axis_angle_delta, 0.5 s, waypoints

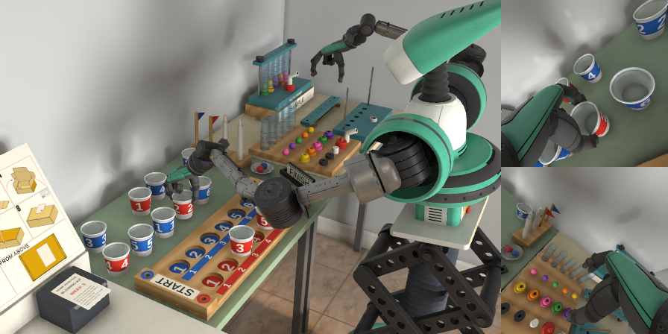R 491 -422 308, 6 0 -100, 100 0 6, 82, tips 15 -1 124, 24 95 125, 6 95 126, -10 41 66, -22 39 60. L 684 165 67, 0 1 -100, -100 0 0, 55, tips 15 -13 124, 24 -83 126, 6 -84 125, -10 -40 62, -21 -40 56. Base. Camera -199 1362 998, 42 -77 -49, -87 -49 2

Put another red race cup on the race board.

right position: 0.0 0.0 0.0; rotation: 0.28 -0.96 0.04 0.3; gripper: 8.2; thumb: 0.0 0.0 0.0; index: 0.0 0.0 0.1; middle: 0.0 0.0 0.0; ring: 0.0 0.0 0.0; little: 0.0 0.0 0.0
left position: -3.2 1.6 8.0; rotation: 0.97 0.06 0.23 0.3; gripper: 3.8; thumb: 0.0 -1.0 -0.1; index: -0.1 0.6 -0.1; middle: 0.0 0.8 -0.1; ring: 0.0 -0.1 -0.4; little: 0.0 0.0 -0.3
base: 0.0 0.0 0.0
